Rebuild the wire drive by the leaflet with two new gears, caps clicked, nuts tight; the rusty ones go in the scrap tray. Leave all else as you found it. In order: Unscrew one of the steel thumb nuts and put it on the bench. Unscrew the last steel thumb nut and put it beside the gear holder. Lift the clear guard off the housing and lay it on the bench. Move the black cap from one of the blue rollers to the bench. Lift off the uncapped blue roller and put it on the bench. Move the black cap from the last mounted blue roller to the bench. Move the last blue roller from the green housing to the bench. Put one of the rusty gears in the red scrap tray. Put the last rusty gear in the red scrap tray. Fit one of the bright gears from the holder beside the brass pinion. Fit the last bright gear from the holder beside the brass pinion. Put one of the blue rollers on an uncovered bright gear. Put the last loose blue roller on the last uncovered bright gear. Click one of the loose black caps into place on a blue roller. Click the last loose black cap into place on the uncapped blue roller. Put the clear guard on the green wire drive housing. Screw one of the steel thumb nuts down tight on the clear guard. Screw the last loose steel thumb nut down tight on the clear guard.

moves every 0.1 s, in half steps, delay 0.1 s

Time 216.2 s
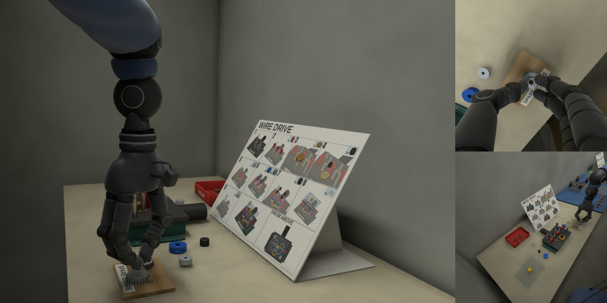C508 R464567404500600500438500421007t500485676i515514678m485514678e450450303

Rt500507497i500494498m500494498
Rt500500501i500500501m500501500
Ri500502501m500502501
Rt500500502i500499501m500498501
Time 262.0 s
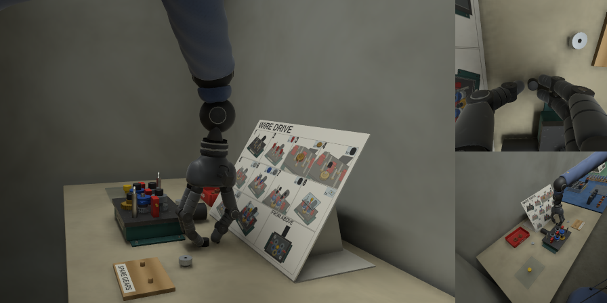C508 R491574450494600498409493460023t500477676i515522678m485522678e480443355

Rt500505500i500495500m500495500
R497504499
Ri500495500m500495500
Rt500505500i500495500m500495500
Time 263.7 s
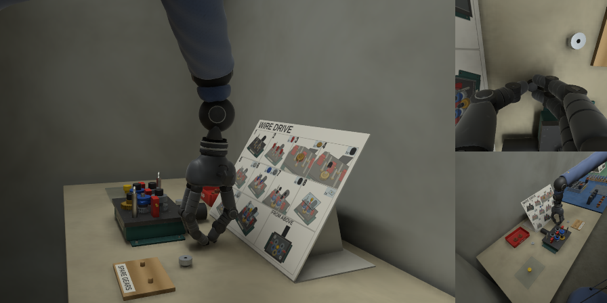C508 R491572449494600498408493462005t500484676i515511677m485512677e479441354

R480424509500528500500
R466418513498532501500
R452422521498536501500
R442432526498536501500e490470503
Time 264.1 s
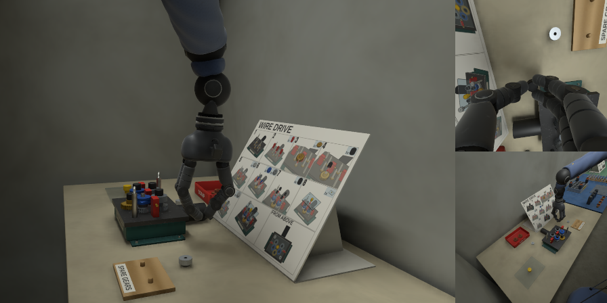C508 R486556452493600499402493482005t500484676i515511677m485512677e476434352

R433442531500534500500e491472509
R425450533500534500500e494476510
R419464534501536502500e498484517
R418474537499534503500
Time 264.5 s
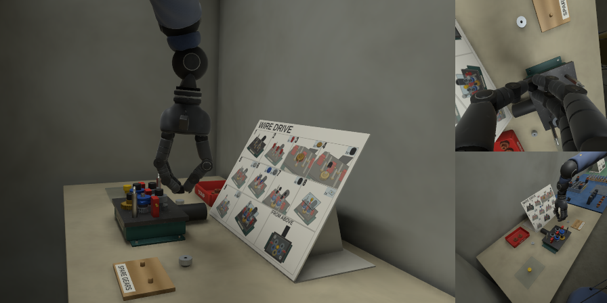C508 R472545458494600501400494508005t500484676i515511677m485512677e474428355

R418486537499532503500
R423496534501532502500
R441508525501526502500
R461514516501516502500
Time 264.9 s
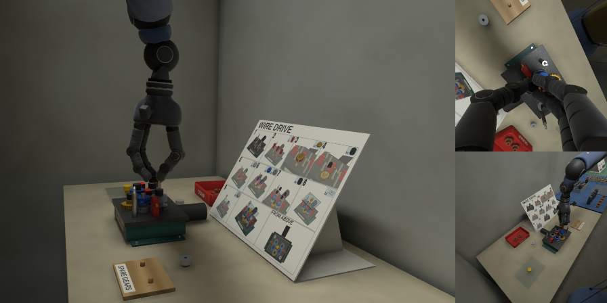C508 R458543465494600502404494529005t500484676i515511677m485512677e475427360

R481514508501508502500
R493510504
hold
hold
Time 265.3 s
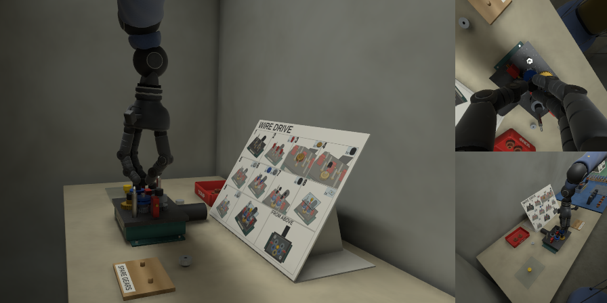C508 R453546467493600503407493536005t500484676i515511677m485512677e477428363

hold
R496510500
R496520500e504512500
R496522500
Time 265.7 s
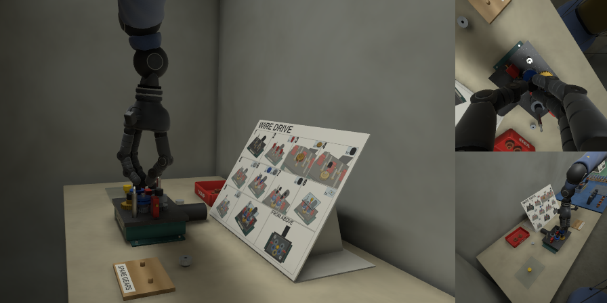C508 R453547467493600503407493536005t500484676i515511677m485512677e478429364

R496516500
R496512500
R496510502
hold
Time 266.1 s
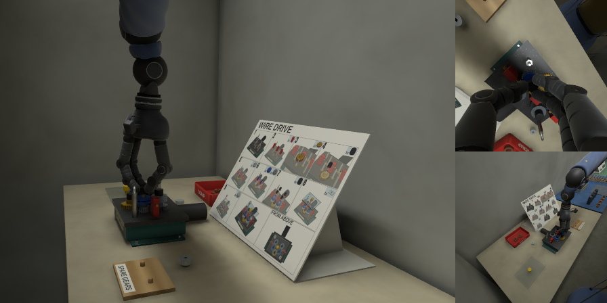C508 R453551467493600503407493536005t500484676i515511677m485512677e479431365

hold
R496498502
hold
Rt500523489i500483492m500483492
R496502502t500526487i500480491m500480491
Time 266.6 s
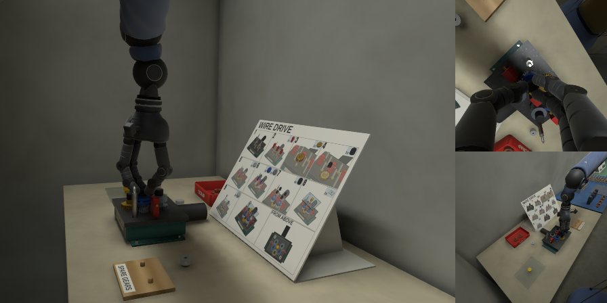C508 R453552467493600503407493536005t500484676i515511677m485512677e479431365

R496506502t500527486i500480490m500480490
R496508502
R496510502m500480490
hold
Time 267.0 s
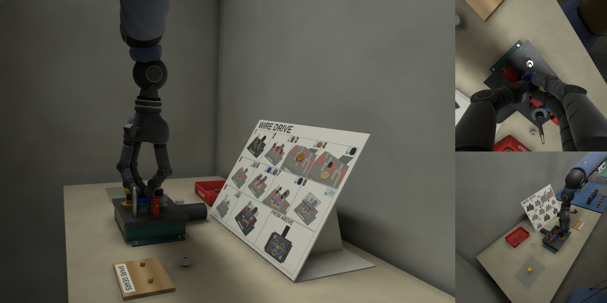C508 R453553467493600503407493536004t500484675i515510677m485511677e479432365

R496508502
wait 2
R496504502
R496500502t500521491i500485494m500485494
R496500502t500507497i500495498m500495498
Rt500499500i500501500m500501500
Rt500498500i500502500m500502500
R496500502t500497500i500502500m500503500
